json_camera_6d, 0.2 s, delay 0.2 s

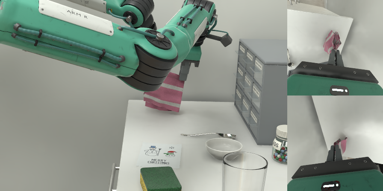R 113 -59 1366, -13 75 65, 1 65 -76, 3. L 38 -70 1359, 26 73 63, 2 -65 76, 3. Camera 440, 2 -96 -28
{"right": {"position": [0.113, -0.059, 1.366], "rotation": [0.991, 0.097, 0.093, 0.007, 0.653, -0.758], "gripper": 0.003}, "left": {"position": [0.038, -0.070, 1.359], "rotation": [-0.965, 0.188, 0.182, 0.015, -0.655, 0.756], "gripper": 0.003}}

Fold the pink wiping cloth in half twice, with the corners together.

{"right": {"position": [0.112, -0.070, 1.383], "rotation": [0.992, 0.090, 0.090, 0.010, 0.647, -0.762], "gripper": 0.005}, "left": {"position": [0.036, -0.077, 1.377], "rotation": [-0.962, 0.194, 0.192, 0.020, -0.650, 0.760], "gripper": 0.000}}
